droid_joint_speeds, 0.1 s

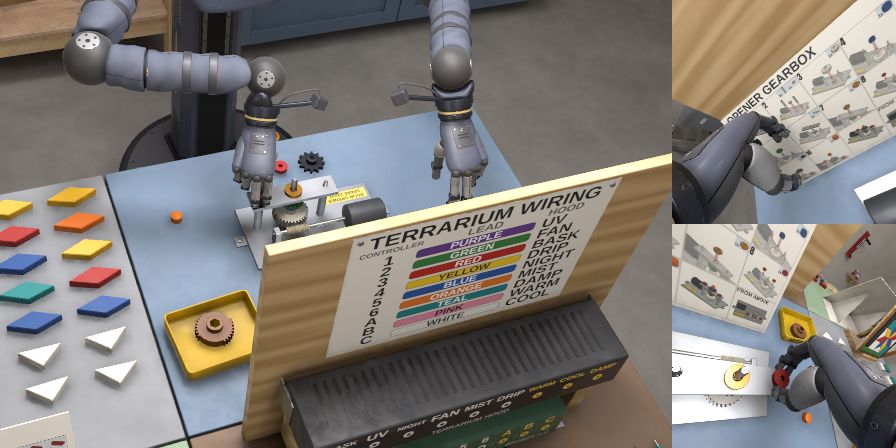R joints 85 38 -86 104 49 -93 92, 587 -171 114, 0 0 -100, 88 -47 0, 22, tips 14 27 124, 24 64 126, 6 64 125, -10 43 56, -22 42 51. L joints 94 11 -76 43 64 -70 29, 768 103 222, 0 0 -100, -100 7 0, 59, tips 15 -10 124, 24 -83 126, 7 -83 125, -10 -40 66, -21 -39 59. Torso joints 624. Camera 1674 -745 1571, -52 36 -78, 43 89 13

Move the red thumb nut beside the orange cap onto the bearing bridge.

[-0.03, -0.10, 0.03, -0.08, 0.00, -0.22, 0.30, 0.93, 0.000, 0.000, 0.000, 0.000, 0.000, 0.000, 0.000, 0.000, 0.000, 0.000, 0.000, 0.000, 0.000, 0.000, 0.000, 0.00, -0.01, 0.00, 0.00, 0.00, 0.00, 0.00, 0.39, 0.000, 0.000, 0.000, 0.000, 0.000, 0.000, 0.000, 0.000, 0.000, 0.000, 0.000, 0.000, 0.000, 0.000, 0.000, 0.001]
